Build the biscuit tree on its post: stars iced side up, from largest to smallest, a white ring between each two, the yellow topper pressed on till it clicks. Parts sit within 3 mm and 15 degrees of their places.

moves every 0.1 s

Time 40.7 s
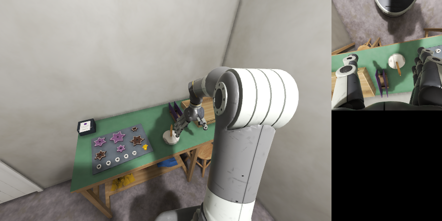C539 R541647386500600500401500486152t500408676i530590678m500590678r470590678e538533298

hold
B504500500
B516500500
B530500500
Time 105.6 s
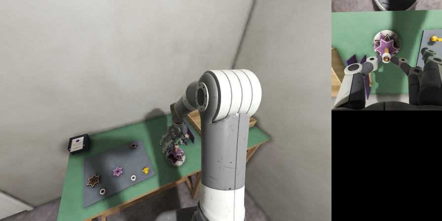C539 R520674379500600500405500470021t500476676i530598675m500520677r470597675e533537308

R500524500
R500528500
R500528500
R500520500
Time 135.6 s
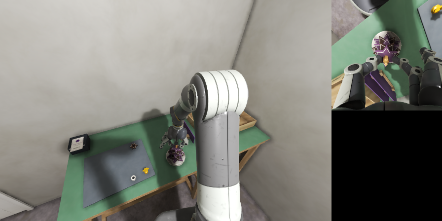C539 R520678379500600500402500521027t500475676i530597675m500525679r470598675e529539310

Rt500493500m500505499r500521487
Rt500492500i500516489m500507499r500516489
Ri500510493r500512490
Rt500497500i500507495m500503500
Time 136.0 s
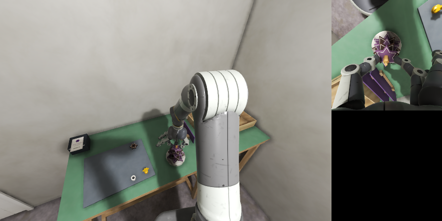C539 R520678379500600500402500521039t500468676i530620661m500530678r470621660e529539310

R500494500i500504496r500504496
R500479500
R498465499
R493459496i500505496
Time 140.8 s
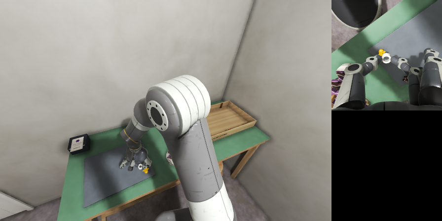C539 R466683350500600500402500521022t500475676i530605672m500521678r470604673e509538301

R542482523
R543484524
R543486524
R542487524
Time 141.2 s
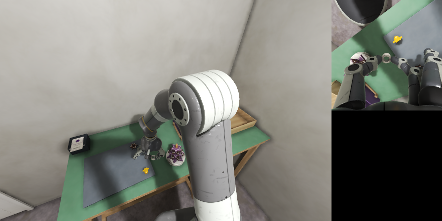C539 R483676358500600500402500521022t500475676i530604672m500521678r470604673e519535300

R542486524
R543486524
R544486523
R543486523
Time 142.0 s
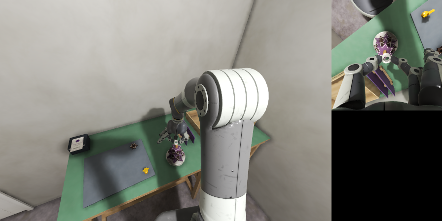C539 R519664378500600500402500521022t500475676i530604672m500521678r470604673e531534301

hold
hold
hold
hold
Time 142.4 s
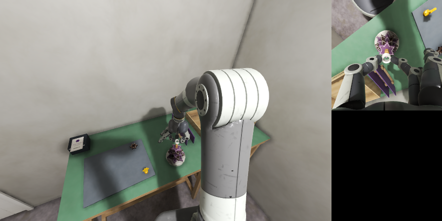C539 R520664379500600500402500521022t500475676i530604672m500521678r470604673e531534302

R500506500
R499512500
R499512500
R500510500e496502505
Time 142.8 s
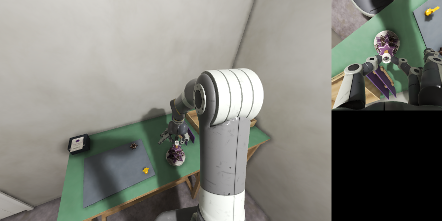C539 R520668379500600500402500521022t500475676i530604672m500521678r470604673e530535304

R501509499e496502505
R500510500e498503505
R500510500e499503505
R500509500
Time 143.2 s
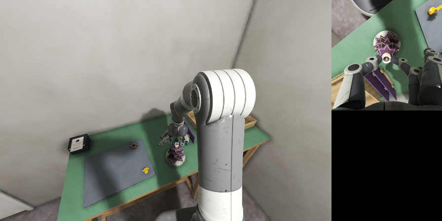C539 R520672379500600500402500521022t500475676i530604672m500521678r470604673e529537306

R500508500
R500508500
R500508500
R500507500t500504499m500494498r500504497
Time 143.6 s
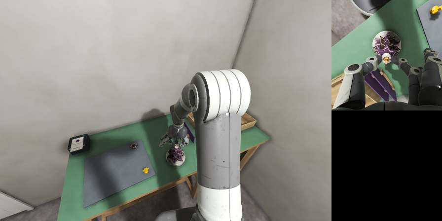C539 R520676379500600500402500521022t500475676i530604672m500521678r470604673e529538309

R500505500t500501500m500498500r500502499
Rt500499500m500501500r500501500
R500501500t500498500m500502500
Rt500496500m500503500
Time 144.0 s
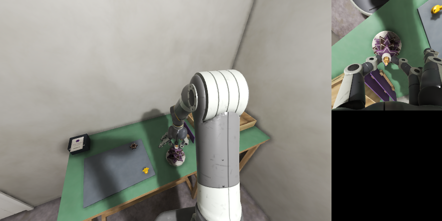C539 R520677379500600500402500521024t500474676i530604672m500522678r470604673e529538310

Rt500495500m500504500r500499500
Rt500495500i500510493m500507500r500510493
Rt500497500i500512492m500507500r500514490
Rt500499500i500512491m500506500r500515490
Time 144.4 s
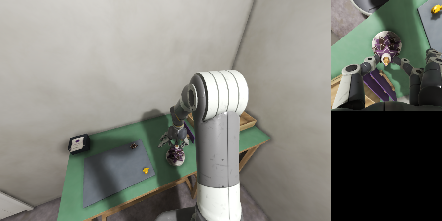C539 R520678379500600500402500521035t500469676i530611668m500528678r470611668e529538310

R500496500i500511491m500501500r500512490
R500481500i500505495r500508493
R498467500i500510491
R491460502m500499500r500503497
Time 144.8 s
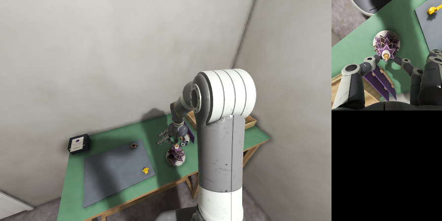C539 R520670379500600500402500521037t500469676i530616664m500529678r470619662e529536305

R481466505t500506500i500508493m500495500r500505495
R468488510
R457509512499501500500m500495500
R453520513t500503499m500497499r500506495
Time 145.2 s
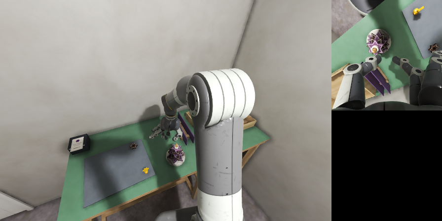C539 R509662382500600500402500521028t500473676i530621661m500525678r470619662e526536305

R454521512t500505498i500501499m500493498r500503497
R455521512t500501500i500505496m500499500r500505496
R455522512501501501500m500500501r500503497
R455522512
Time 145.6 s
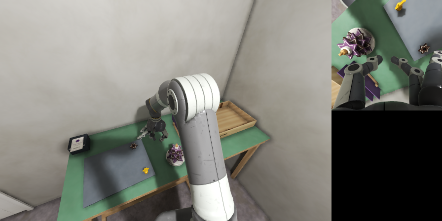C539 R486673388500600499403501523022t500476676i530622659m500522677r470623658e516544316

R455521512
R455521512
R455522512501501500500
R455521512e470526514
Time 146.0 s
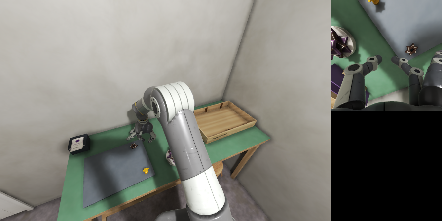C539 R466682394501600499403501524024t500475676i530623658m500523678r470624657e505555325

R455521513
R456522512
R459523512
R467523509501501501500
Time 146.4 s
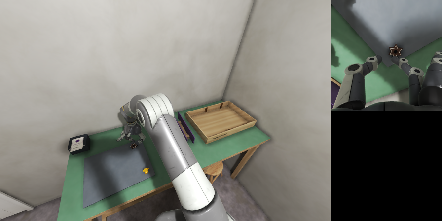C539 R447692399501600499403501524024t500475676i530624658m500523678r470624657e492569331

R477520506
R489511503
hold
hold
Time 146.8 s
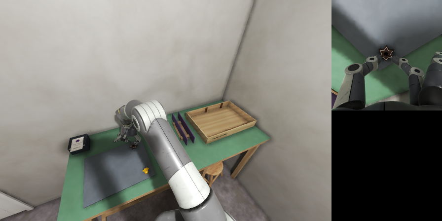C539 R440698401501600500403501525024t500475676i530624658m500523678r470624657e488575333

hold
R500507501
R500515501
R500517500
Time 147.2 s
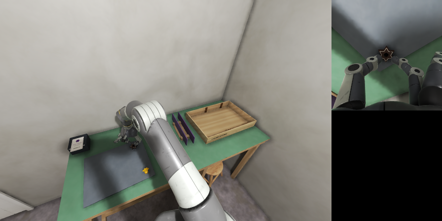C539 R440701401500600500403500525024t500475676i530624658m500523678r470624657e488577334

R500514500t500505500i500501499m500496500
R500508500m500495500
R501503500t500506500m500495500
Rt500506500m500499500
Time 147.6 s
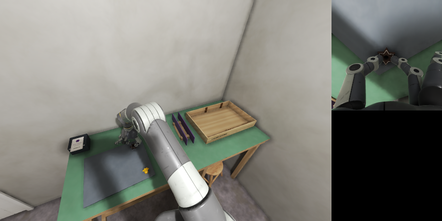C539 R440704401500600500403500525020t500478676i530623659m500521679r470624657e487579335

Rt500504499m500497499
Rt500506497i500501499m500489496r500498502
Rt500511495i500497502m500481493r500493506
Rt500514494i500493506m500476490
Ri500491507r500492506
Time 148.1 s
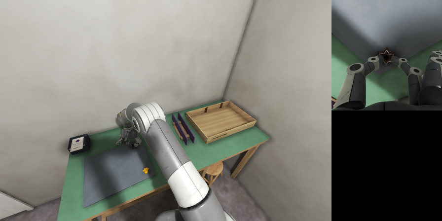C539 R441704401500600500403500525019t500479676i530617664m500522679r470619661e487579335

Ri500493505r500492506
Ri500495504r500492506
Ri500495503r500492505
R500498499i500494504r500492505
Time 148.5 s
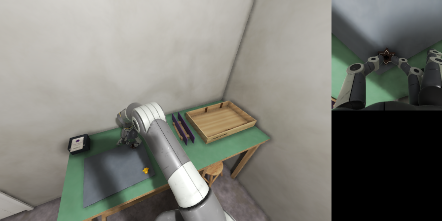C539 R441704401500600500403500525019t500479676i530610669m500522679r470611668e487579335

R500493499r500492505
R500482500i500495503r500492505
R501472500i500498501r500492504
R505461499
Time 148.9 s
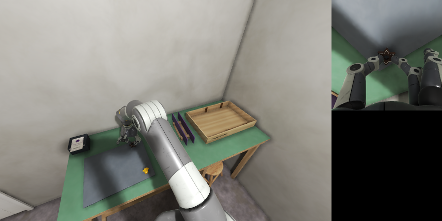C539 R441697401500600500403500525019t500479676i530604673m500522679r470601674e489574333

R510454498500501500500i500498501r500496502
R518454495499503500500r500496502
R526459493499505500500
R536470491499507500500
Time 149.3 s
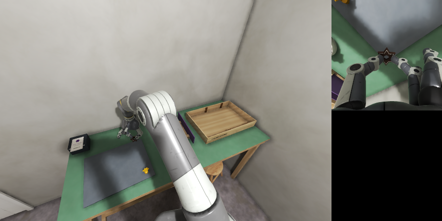C539 R448678399499600501404499529019t500479676i530602673m500522679r470596676e496561326

R544481488499508499500i500498501
R549489487499508499500
R549491487499509499500
R549492487500509499500
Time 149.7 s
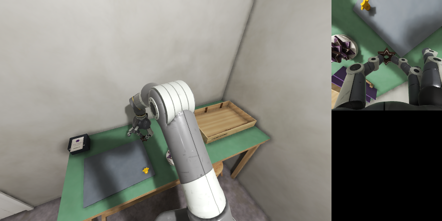C539 R469671393500600500409500541019t500479676i530601674m500522679r470595677e507549319

R549492486500508500500e519481482
R548491486499508500500
R548491487499509499500
R549492487499509499500
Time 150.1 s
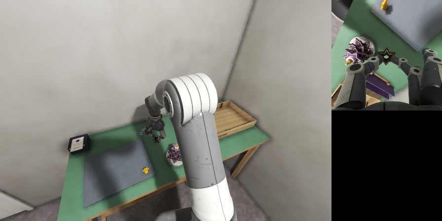C539 R487668388499600501414499551019t500479676i530601674m500522679r470595677e516541311

R549492487499508500500
R548491487499508500500
R547492487500509499500
R540493489500508499500
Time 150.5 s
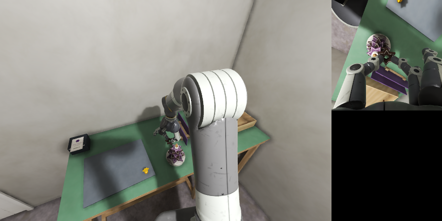C539 R512664381499600501422499563019t500479676i530601674m500522679r470595677e525535303

R531495492499505499500
R517497496499503499500
hold
hold
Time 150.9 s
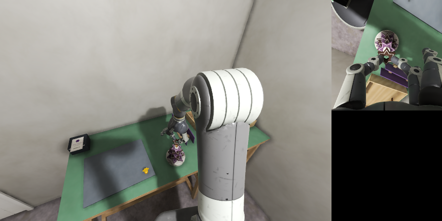C539 R520662379500600500426500567019t500479676i530601674m500522679r470595677e527534300

hold
R500506500
R500511500
R500512501
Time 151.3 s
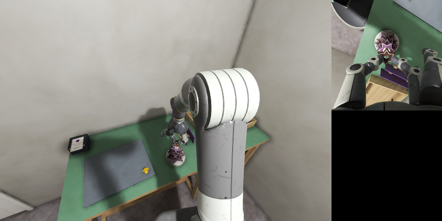C539 R520665379500600500426500567019t500479676i530601674m500522679r470595677e527535302

R500511500
R500510500
R500509500
R500509500
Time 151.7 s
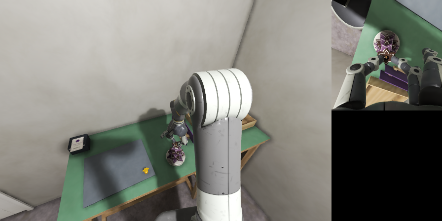C539 R520669379500600500426500567019t500479676i530601674m500522679r470595677e526536304

R500509500
R500506500
R500503500t500514495i500499500
R501502500t500508496i500505497m500483493r500508496
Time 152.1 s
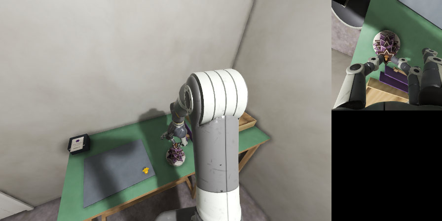C539 R520672379500600500426500567019t500479676i530600674m500522679r470595677e526537306

Rt500499499i500514491m500496497r500520488
Rt500492500i500516490m500504499r500521487
Rt500491500i500516489m500506499r500516489
Rt500491500i500514489m500507500r500513490
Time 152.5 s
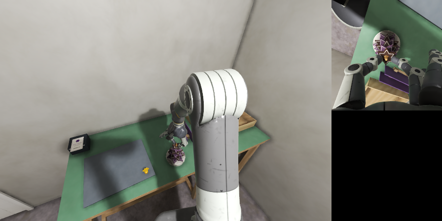C539 R520673379500600500426500567026t500474676i530616665m500524678r470615665e526537306

Rt500496500m500504500r500509493
R498499499r500507495
R493490496500502500500r500504497
R485483491500504500500t500504500m500497500
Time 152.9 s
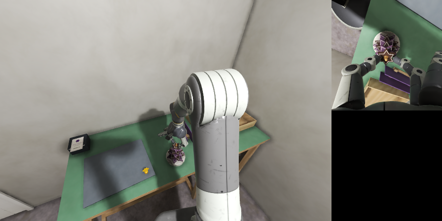C539 R520672379500600500426500568034t500470676i530623659m500528678r470624657e526536304

R473490485500506500500m500496500
R463503480500509500500t500505500
R458511478500510500500t500504500m500496500
R458512477500510500500t500501500m500499500
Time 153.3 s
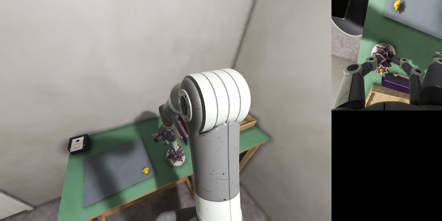C539 R504670370500600500436500577025t500475676i530623658m500524678r470624657e522535299

R459512477500510500500t500503499i500501499m500495499r500499500
R459513478500510501500t500502500i500502498m500498500r500500499
R459514477499510501500t500504499i500501499m500494499r500500499
R461514478500510501500t500508498i500497502m500488496r500499501
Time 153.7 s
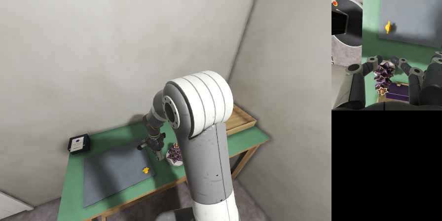C539 R486676360500600500449500586019t500477675i530623659m500520677r470620661e514536299

R463520479500509500500t500501500i500502498m500498500r500505496
R467525481500508500500t500498501i500504496m500504502r500503497e473511505
R478527488500505501500i500505496m500507503r500505496e477512508
R489525494500502501500i500505496r500505496
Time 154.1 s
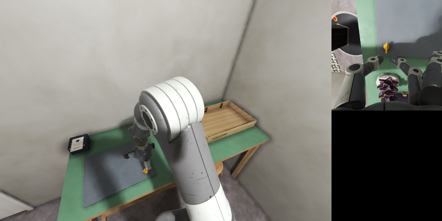C539 R472687353501600500460501592017t500478675i530621660m500519678r470620661e504540301

R497515498500501501500i500505496r500505496
R499504500i500502498
hold
hold
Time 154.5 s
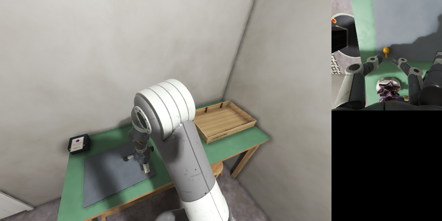C539 R471691352500600500461500592019t500477676i530624657m500520678r470624658e501542303

R501508500500502500500r500502498
R501516500500504500500r500502498
R500522501
R500524500t500504500m500496500
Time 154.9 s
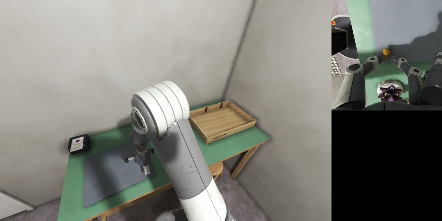C539 R471697352500600500464501593019t500477676i530624657m500520678r470623659e498545306

R500517500m500495500r500502498
R500507500t500505500m500495500
Rt500505500m500495500
R501500500t500504500m500495500
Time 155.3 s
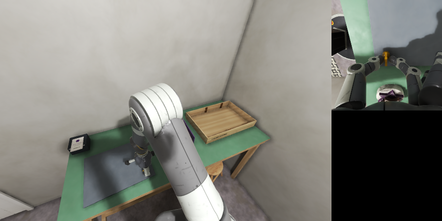C539 R471702352500600500464500593010t500482676i530624657m500515678r470622659e496547309

Rt500504500m500495500
R500500500t500504500m500495500
Rt500505500m500495500
Rt500502499i500499501m500495498r500502498
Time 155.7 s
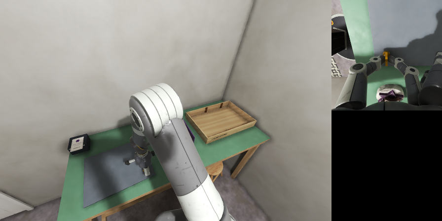C539 R471702352500600500464500593003t500485676i530624657m500511679r470622659e497547309

Rt500505497i500495505m500491495r500499501
R500496500t500507496i500493506m500486493r500495504
R500491500i500493506m500488494r500492506
R501480500t500508497i500491507m500487495r500491507
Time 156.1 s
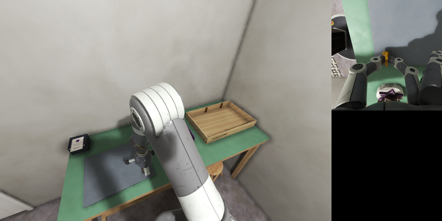C539 R471700352500600500464500593001t500486675i530617664m500510678r470617664e497546308

R503470501i500493505r500492506
R509459505i500494504r500492505
R516453509500501500500
R525455514
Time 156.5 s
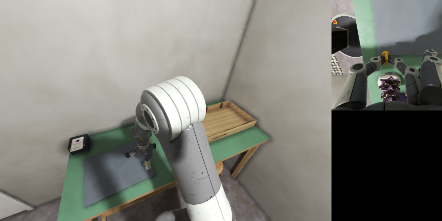C539 R475683354500600501465499594001t500486675i530605672m500510678r470607671e507538299

R533461518i500503498r500494503
R539469522499501499500r500493504
R543476524499502499500r500492504
R545482525
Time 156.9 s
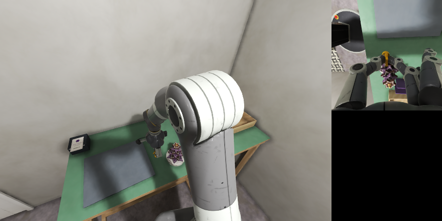C539 R491668363500600500466500594001t500486675i530605672m500510678r470600674e518533294

R546486525500501500500i500503498r500496502
R547487526500502500500r500496502
R546488525500502499500
R540490522
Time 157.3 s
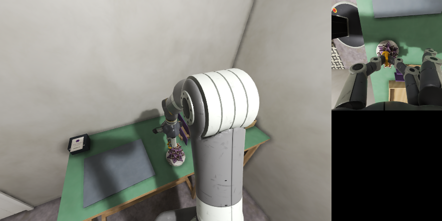C539 R512662374499600500468500595001t500486675i530606672m500510678r470596676e524533296

R531492517500501499500
R517495509
hold
R500500500
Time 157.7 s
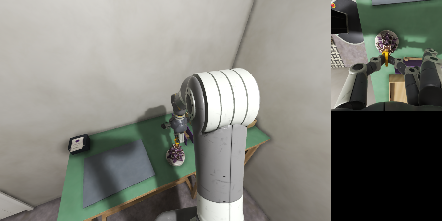C539 R520660379500600500469500595001t500486675i530606672m500510678r470595677e525534298

hold
R500501500
R500505501
R500509503
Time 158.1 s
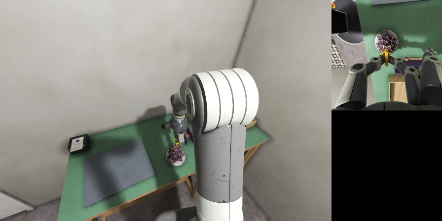C539 R520660379500600500469500595001t500486675i530606672m500510678r470595677e525534299

R500510503
R500508501
R500507499
R500506500
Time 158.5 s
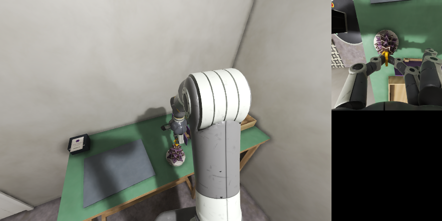C539 R520665380500600500469500595001t500486675i530606672m500510678r470595677e524535302

R500504500
R500501500
hold
hold
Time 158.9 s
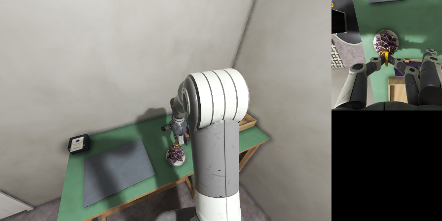C539 R520666380500600500469500595001t500486675i530606672m500510678r470595677e524535302

R500503500t500509497m500485493r500501499
R501506499t500513494m500479489
R501507499t500514494m500478488
R500508500r500499500
